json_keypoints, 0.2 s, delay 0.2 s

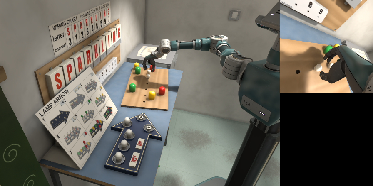R 205 -737 91, 1 0 -100, 40 -92 1, 39, tips 15 20 124, 24 74 125, 6 74 125, -10 40 66, -22 39 59. Base. Camera 840 417 758, -37 -75 -55, -90 43 3
{"arm": {"points": [203.7, -736.8, 210.6, 193.3, -710.1, 90.4, 217.0, -764.4, 90.9], "thumb": [14.8, 19.9, 124.1], "index": [23.9, 74.3, 125.3], "middle": [6.5, 74.0, 125.0], "ring": [-10.0, 40.2, 65.8], "little": [-21.6, 38.9, 59.2]}, "base": [0.0, 0.0, 0.000]}

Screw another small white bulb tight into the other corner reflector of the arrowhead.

{"arm": {"points": [204.3, -736.4, 180.1, 194.0, -709.5, 59.8, 217.7, -764.0, 60.3], "thumb": [14.3, 19.8, 124.1], "index": [23.8, 74.5, 125.3], "middle": [6.2, 74.4, 124.8], "ring": [-10.0, 40.3, 65.7], "little": [-21.1, 38.1, 58.5]}, "base": [0.3, 0.0, 0.000]}
